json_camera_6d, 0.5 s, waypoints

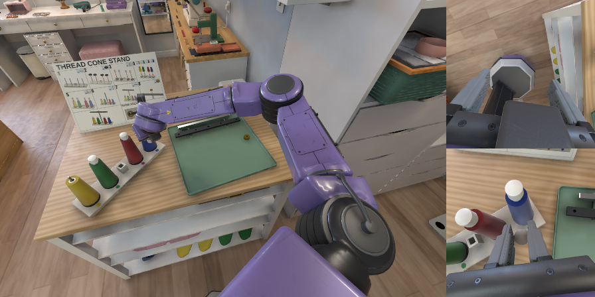R -273 -51 725, -39 17 90, 78 -47 42, 24. L -459 266 314, 0 67 74, 23 -72 66, 94. Base. Camera 639, 0 -67 -74
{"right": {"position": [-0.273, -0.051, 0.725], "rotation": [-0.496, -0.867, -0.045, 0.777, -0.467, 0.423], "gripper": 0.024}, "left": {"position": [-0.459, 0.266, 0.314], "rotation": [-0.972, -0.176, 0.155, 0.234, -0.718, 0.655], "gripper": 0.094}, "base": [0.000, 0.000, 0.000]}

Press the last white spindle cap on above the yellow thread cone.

{"right": {"position": [-0.410, 0.011, 0.576], "rotation": [-0.642, -0.752, -0.150, 0.579, -0.603, 0.548], "gripper": 0.000}, "left": {"position": [-0.459, 0.266, 0.314], "rotation": [-0.972, -0.176, 0.155, 0.234, -0.718, 0.655], "gripper": 0.094}, "base": [0.000, 0.000, 0.000]}
